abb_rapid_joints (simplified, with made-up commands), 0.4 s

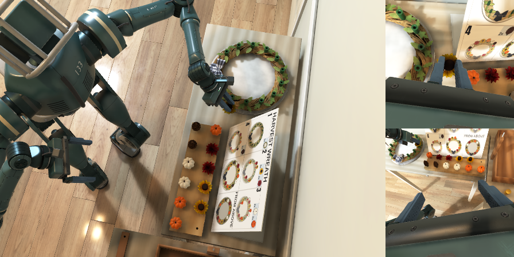R joints 63 51 -23 140 -90 88 25, 357 -120 1126, 47 60 -65, 80 -59 3, 110. L joints 43 74 -47 117 -133 72 59, 495 392 915, 58 18 -80, 29 -96 0, 22. Torso joints 357. Base. Camera 854 -151 2336, -26 25 -93, 73 69 -2
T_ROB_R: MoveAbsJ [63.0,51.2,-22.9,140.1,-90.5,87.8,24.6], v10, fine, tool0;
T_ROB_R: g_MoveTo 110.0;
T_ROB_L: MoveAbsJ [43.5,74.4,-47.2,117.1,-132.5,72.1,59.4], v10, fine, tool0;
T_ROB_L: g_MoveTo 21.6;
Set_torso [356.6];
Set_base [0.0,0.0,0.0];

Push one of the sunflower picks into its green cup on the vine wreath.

T_ROB_R: MoveAbsJ [63.0,51.2,-23.0,140.1,-90.5,87.9,24.6], v10, fine, tool0;
T_ROB_L: MoveAbsJ [36.8,89.2,-47.4,117.4,-127.4,58.3,59.9], v200, fine, tool0;
T_ROB_L: g_MoveTo 15.3;
